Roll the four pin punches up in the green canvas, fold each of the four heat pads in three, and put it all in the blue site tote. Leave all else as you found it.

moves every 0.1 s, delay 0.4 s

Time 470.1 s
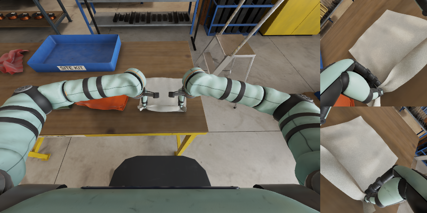C559 R524621327497594467500533595000t512532605i518540605m504541605e596576294 L481621326503595468498468405001t513469604i517456605m503454605e407573299 E500555

R500505513493500500500 L500504512493500500500
R500506513493500500500 L500506512493500500500i500506498
R500506512493500500500 L499507512493500500500
R500507512494500500500 L500507512494500500500
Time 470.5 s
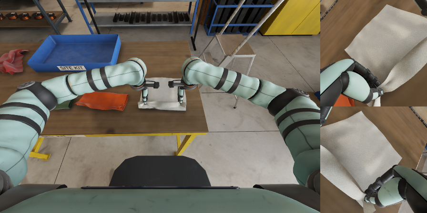C559 R524621332497589455499545589000t512533605i518540605m504541605e592574297 L481621331502589455498455410001t513469604i517456605m503454605e410571301 E500555

R500508511495500500500 L500507511495500500500
R500509511495500500500 L500508510495500500500
R500509510496500500500 L500509509496500500500
R500508507497499500500 L500508508497500500500
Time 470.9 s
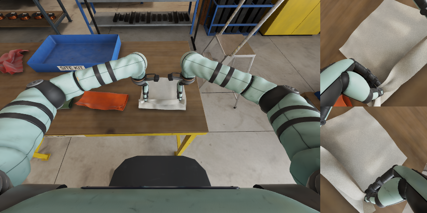C559 R524624338497583445499555583000t512533605i518540605m504541606e587574299 L481624337502583445497445417001t513469604i518456605m503454605e415572303 E500555

R500505505498499500500 L500506505498500500500
R500503503499500500500 L499504502499500500500
R500501501 L499501500
L500499499500500500500
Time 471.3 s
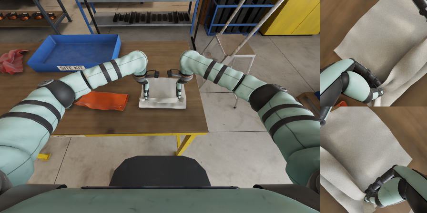C559 R524629343497578438498562578000t512532605i518540605m504541606e581575301 L482628342502578438497438422001t513469604i518456605m503454605e421573304 E500555

hold
hold
Rt505532483i497481489
Rt503522490i499490495m499496497 Lt500497499i500500499m500498500
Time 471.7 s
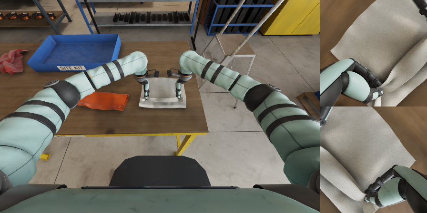C559 R524631345497576435498565576000t512533605i518540605m504541606e578576302 L481631344502577436497436423001t513469604i518456605m503454605e424574304 E500555

Rt502501497i500508500m499510499 Lt500507500i500489500m500490500
Rt501485500i500519501m499519500 Lt500514500i500485500m500488500
Rt500481500i497522501 Lt500515501i500482501m500487501
Rt500481501i498518500m500515500 Li500489500m500491500
Rt500491500i498508499
